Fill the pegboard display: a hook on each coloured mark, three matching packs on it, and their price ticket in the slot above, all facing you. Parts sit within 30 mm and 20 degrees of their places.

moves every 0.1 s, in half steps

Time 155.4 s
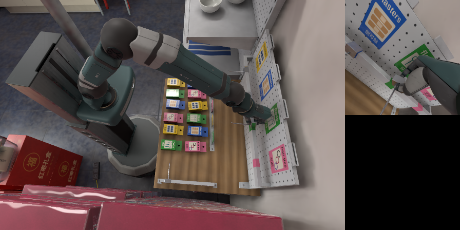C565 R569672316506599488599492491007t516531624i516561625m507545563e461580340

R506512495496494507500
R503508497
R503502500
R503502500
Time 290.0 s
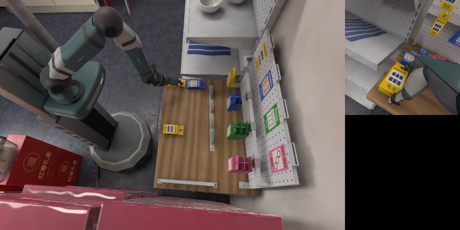C565 R483738412504594534600498492058t515499625i515600626m507544569e436604387

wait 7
Ri500499500
Ri500497500
hold
Ri500496501
Ri500496501
Ri500494501
Ri500494501
Ri500493501
Ri500494501
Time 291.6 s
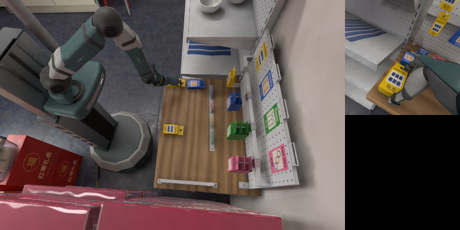C565 R484738412505594534600498492055t515499625i516594626m507544569e436604387

Ri500493501
hold
Ri500493501
Ri500493501
Ri500493501
Ri500493501
Rt500501501i500493501
hold
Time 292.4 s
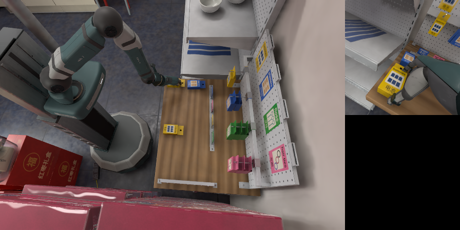C565 R484738411505594534600497492055t515498625i516591627m507544569e436604386

hold
hold
R500502503t500503500
R503500503i500494500
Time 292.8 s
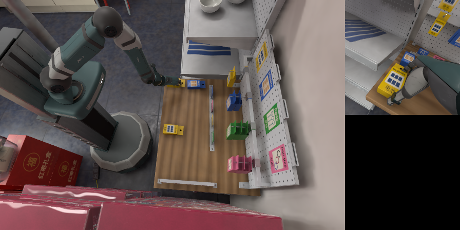C565 R484737411505594534600498492055t515498625i516590627m507544569e436604386

Ri500495500
hold
Rt500504501
hold
Rt501505501
Ri500496501
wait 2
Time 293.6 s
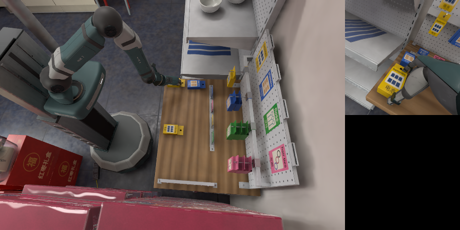C565 R484737412505594534600498492054t516498625i516590627m507544569e436604386

Rt500505500
Ri500496500
Ri500497500
Ri500498500
Rt500505501
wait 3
Rt500501500i500500501m500500505
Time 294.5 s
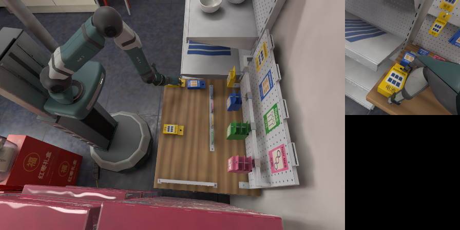C565 R484737412505594534600498492053t516499625i515591627m507544569e436604387

Rt500504500m500499503
R499502501i500499500m500500499
Rm500500497
Rm500500497
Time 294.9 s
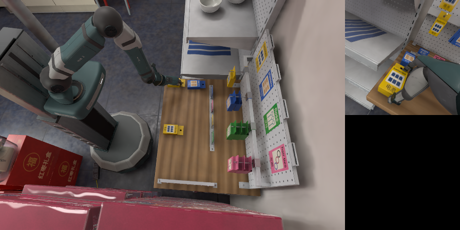C565 R484738412505594534600498492053t516500625i515593627m507544570e436604387

Ri500497500m500500497
Ri500496500m500500497
Rm500500497
Rt500504500m500501498
Ri500496500m500501498
hold
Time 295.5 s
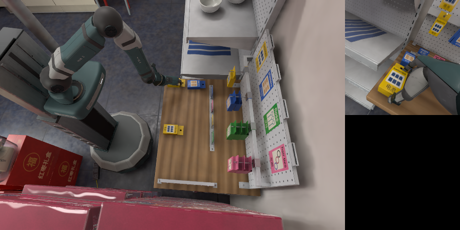C565 R484738412505594534600498492053t516500625i516592626m507545565e436604387

Rt500505500i500495500
hold
R500500500t500506500i500494500
R501498499
R501496499
R503494500
R500492500
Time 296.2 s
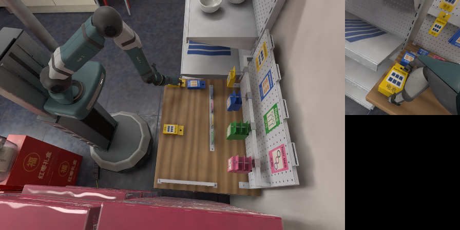C565 R484737412504594534600498492052t516501624i515592626m507545565e435603386

R500490500
R500490500
R500492500
hold
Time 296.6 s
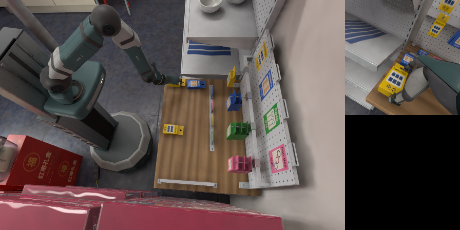C565 R484735412504594534600498492052t516501624i515592626m507545565e434602386

hold
R500496500
R501474499500500497500
R507448496502500493500
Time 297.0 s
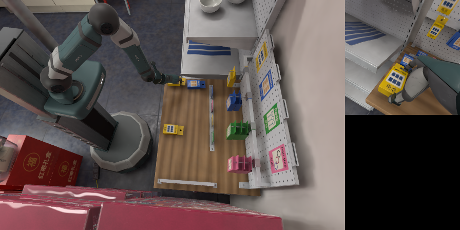C565 R485732411506594534600497492052t515501624i515592626m507545565e434600386

R537438484504500475500
R567440472506502453500
R587446465506504439500
R593450462504504434500
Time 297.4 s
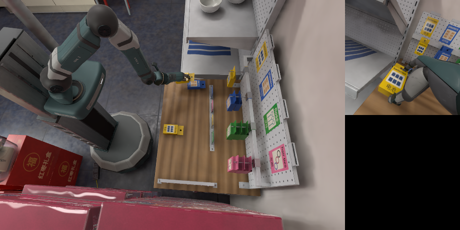C565 R500719406536586537593465490052t515501624i515592626m507545565e434598381

R595452461502506432500
R596454462499506432500
R596454462499508432500
R596454462496508432500
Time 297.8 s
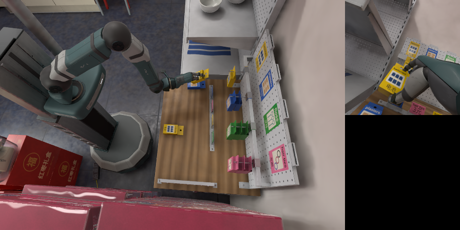C565 R518710400568564535571431487053t515501624i515592626m507545565e442611378

R596456462495510433500
R596460462495512433500
R586470469495510436500
R571482477496510443500
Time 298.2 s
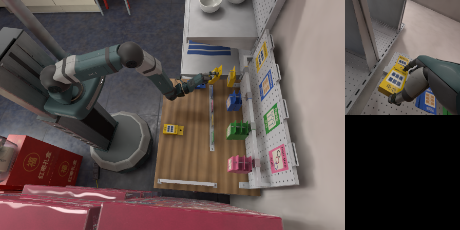C565 R540700392594523526528405487053t515501624i515592626m507545565e449631374

R551492485497508456500
R534498490498506469500
R516500493
R504502496500502494500
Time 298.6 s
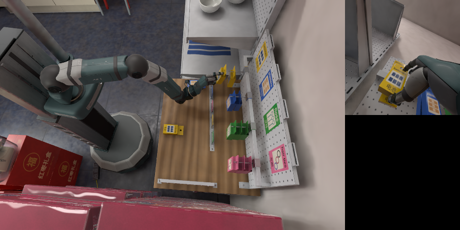C565 R546698390597506523509401487053t515501624i515592626m507545564e450646373

hold
R500500500500500500500
R503500500
R508504500500500497500
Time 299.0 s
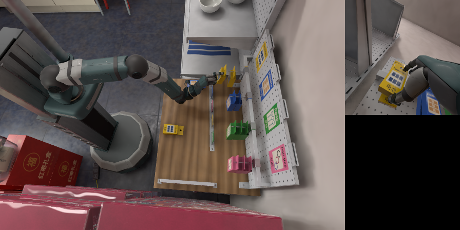C565 R546698390597506523509401487053t515501624i515592626m507545565e450647373

R517508498499502496500
R521508496499502496500
R520506498
R518504499
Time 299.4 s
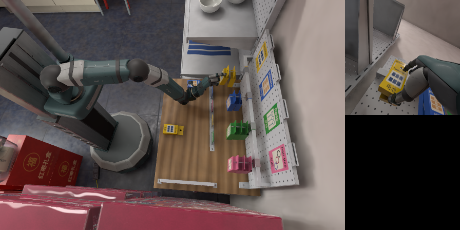C565 R551700390598503522506401488053t515501624i515592626m507545564e450652372

R518506499
R523506498
R524504497500502500500
R520502498t499508501i500493501
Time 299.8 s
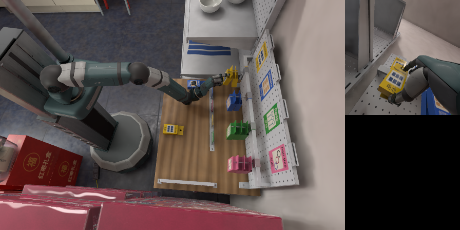C565 R555701390598503521506401488052t516501624i515592626m507545565e450657372

R513502499
hold
R503500500
hold
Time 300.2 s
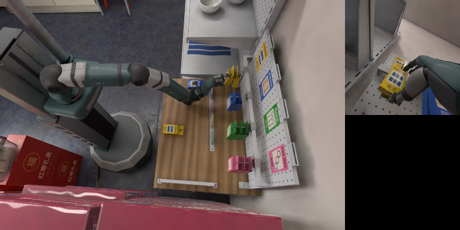C565 R556701390598503521506401488052t515502625i515592626m507545564e450659372

hold
Rt501506500
Rt500505500i500494500
Rt500502500i500498500
Rt500499500i500501500
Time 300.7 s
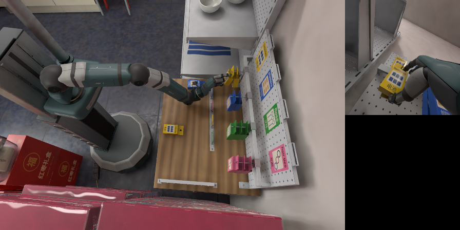C565 R556701390598503521506401488052t515501624i515593626m507545564e450659372

Rt500497500i500503500
Rt500495500i500505500
Rt500490499i500510499m500499504
Ri500507499m500499507
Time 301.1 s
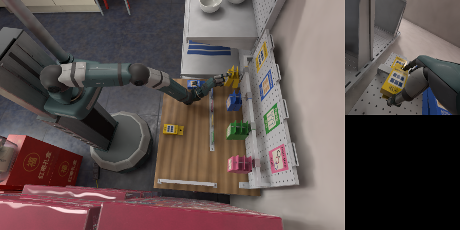C565 R556701390598503521506401488064t515494624i515601625m507544566e450659372

Rt500495500m500499507
Rm500500506
hold
hold
hold
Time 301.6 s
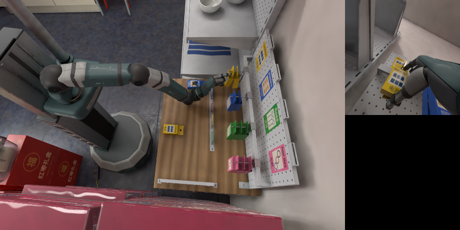C565 R556701390598503521506401488068t515491624i515603625m507544574e450659372

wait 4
R499500499
R486500500
R469500502500500500500
R449498504500498500500
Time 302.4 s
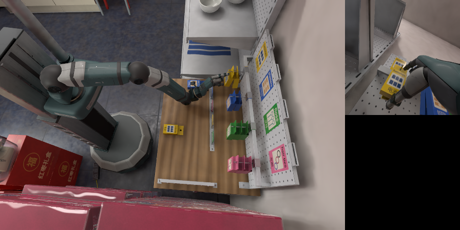C565 R552701390598503521506401488067t515491624i515603625m507544574e450656372

R438500507500498503500
R443506510499496520500
R454514513500494538500
R458518517500494552500
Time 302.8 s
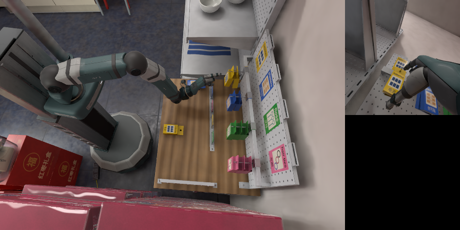C565 R542703391596516524519403489067t515491624i515603625m507544574e450642373

R456522520500494558500
R454522521498494559500
R453524523497494561500
R455524523497494561500
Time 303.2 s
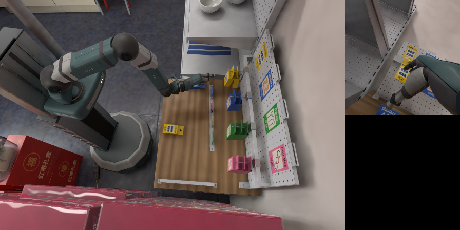C565 R532709396580553527557419491067t515491624i515603625m507544574e446622375

R457524521497496561500
R457524521497496561500
R458526523495496562500
R460528521495498562500
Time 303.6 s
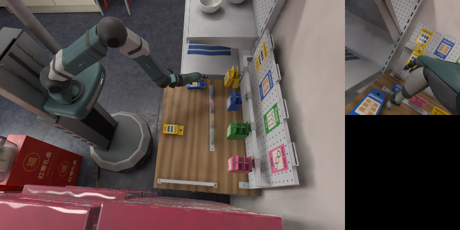C565 R521717401545585527589454495067t515491624i515603625m507544574e440606377

R465532519494498561500
R478540515493500556500
R491546511493500551500
R498542507495502538500
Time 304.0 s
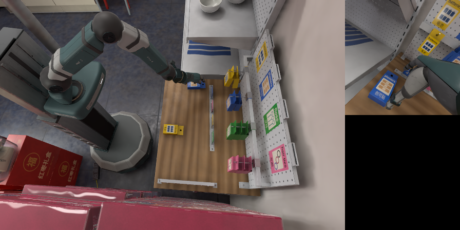C565 R516726403511597523599490496067t515491624i515603625m507544574e437602378

R501532504496502525500
R501518501498500513500
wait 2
R499500499500500500500
hold
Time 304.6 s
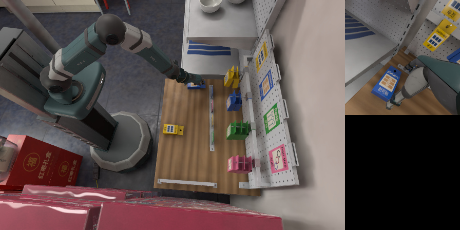C565 R516729404503598522600498496067t515491624i515603625m507544574e439605379

hold
R501514507t500506501i500492501
R501528516500498500500
R501536518t500505500
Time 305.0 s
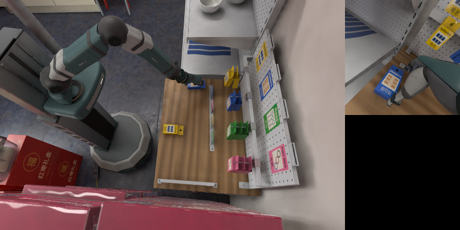C565 R516733406503598522600498497058t515496625i515595626m507544574e440607380

R500534514500498500500t500503500i500496500
R500524506t500503500i500496500
R499516501t500504500i500496500
R500506500i500496500
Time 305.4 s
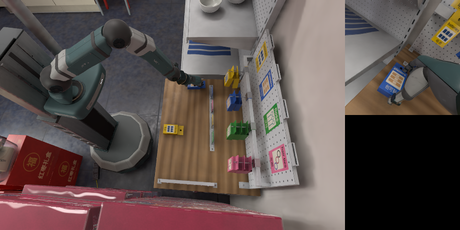C565 R516737407502598522600498497054t515499625i515592626m507544574e441612381

Rt500501500i500499500
R500502500t500504501i500495501m500500498
Rt500505501i500494501m500500497
Rt500506501i500493501m500500497
Rm500500497
Rm500500497
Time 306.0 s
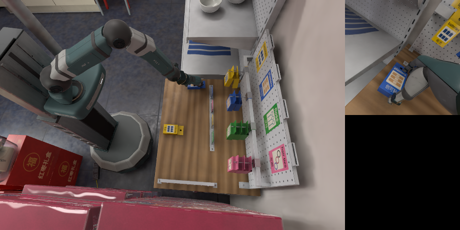C565 R516737407502598522600498497053t515500625i515590626m507544570e442612381

Ri501494500m500500497
R500498500m500500497
R501478499
R503454494500500497500t500506500m500500497
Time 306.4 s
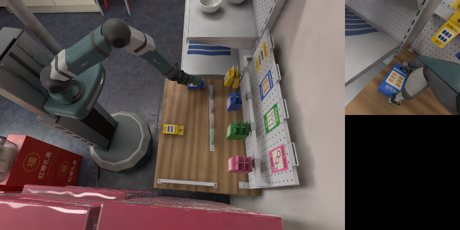C565 R516735407503598522600498497053t515499625i515590626m507544567e441611381

R508436476503504483500
R513432452505508468500
R520440434509510454500
R524448423506512445500
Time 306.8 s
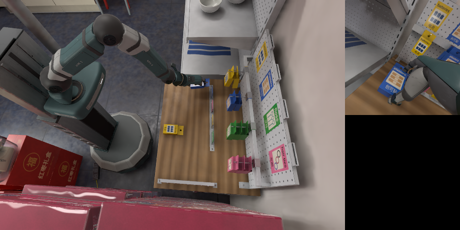C565 R520722397528593525596474491053t515500624i516590626m507544565e438603376

R525456419505512441500
R527458417503514439500
R527460417503514439500
R527460417501514439500
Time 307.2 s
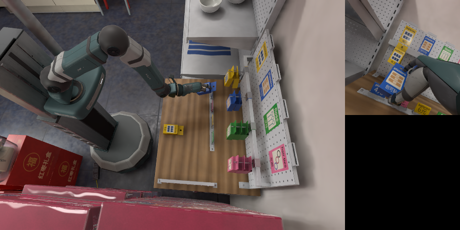C565 R527712381565573523576438482053t515499624i516590626m507544565e442608369

R528460419499514441500
R529462417498514439500
R531464419496514438500
R534466422495514439500
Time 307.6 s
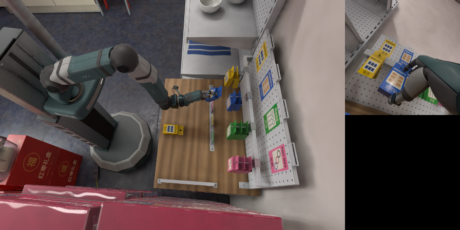C565 R534702364591540514542412478053t515499624i516590626m507544565e447621361

R540476438495512445500
R542488457494508450500
R536496474496504460500
R526500484497504473500
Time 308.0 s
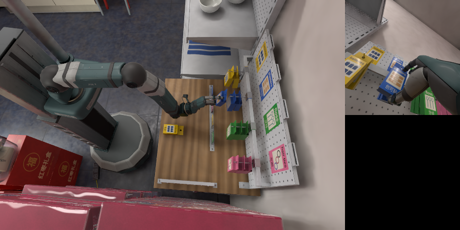C565 R542699356599510508511403480053t515499624i516590626m507544565e451639357

R513500491498502486500
Rt501506501i499495500m500501500
hold
hold
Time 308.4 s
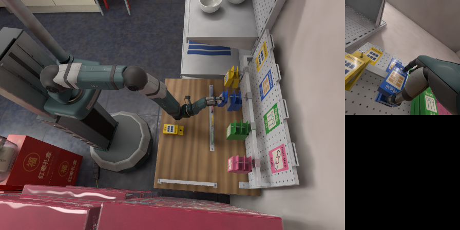C565 R543699356600506508507402481053t515499625i514590625m507545565e451644356

R509500497
R517502498
R520504498
R518504499
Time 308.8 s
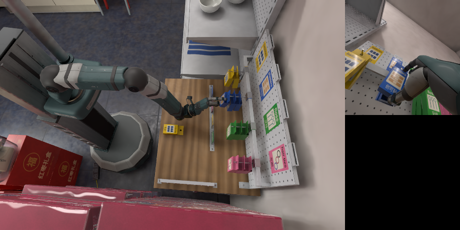C565 R547699355600506508507402481053t515500625i514590625m507545565e451646356

R520506498
R517508498
R514506498
R511504498
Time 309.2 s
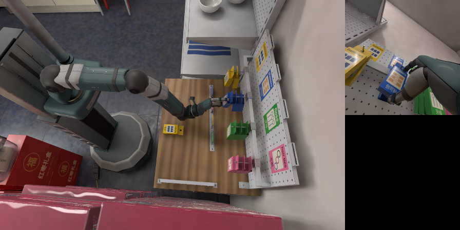C565 R550700355600506508507402481053t516500625i514590625m507545565e451649356

R510502499
R510502499
hold
hold
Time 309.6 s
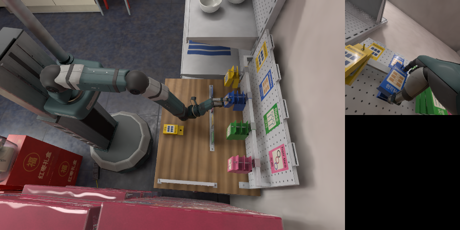C565 R552701355600506507507402481053t516500625i514590625m507545565e451651356

Rt499505501i501494501
hold
hold
hold
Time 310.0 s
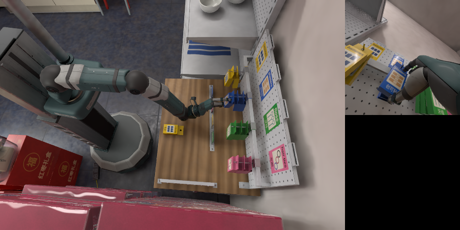C565 R552701355600506507507402481053t515500625i515591626m507545565e451651356

Rt500504500i501495500
Rt500501500i500498500
Rt500499500i500501500
Rt500497500i499503500
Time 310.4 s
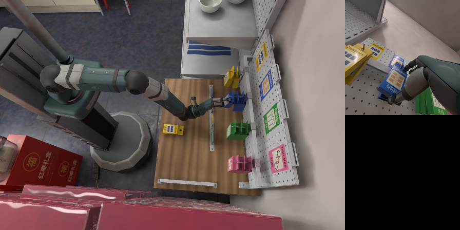C565 R552701355600506507507402481055t515499625i515592626m507545565e451651356

Rt500495500i499505500
Rt501491499i500510500m500499504
Rt500495499i500509499m500500506
Rt500497499m500500506
